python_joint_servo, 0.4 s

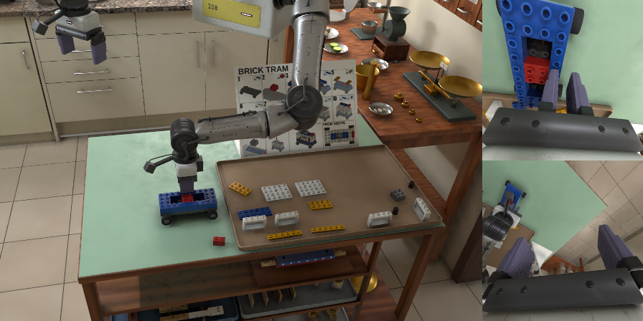R joints 99 28 -88 82 97 -98 54, 593 -140 437, 0 0 -100, 0 -100 0, 94. L joints 52 24 -74 80 56 -84 4, 536 113 67, 0 0 -100, -76 -65 0, 15. Torso joints 469. Base. Camera 1385 711 958, -71 -36 -61, -47 88 4
right.servo_j([1.734, 0.491, -1.535, 1.429, 1.698, -1.702, 0.950])
right.gripper.move(0.094)
left.servo_j([0.907, 0.412, -1.291, 1.404, 0.980, -1.459, 0.070])
left.gripper.move(0.015)
torso.move(0.469)
base.move(0.000, 0.000, 0.000)

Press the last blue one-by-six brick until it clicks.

right.servo_j([1.733, 0.490, -1.535, 1.429, 1.697, -1.701, 0.950])
left.servo_j([0.914, 0.429, -1.287, 1.437, 0.990, -1.475, 0.063])
left.gripper.move(0.041)
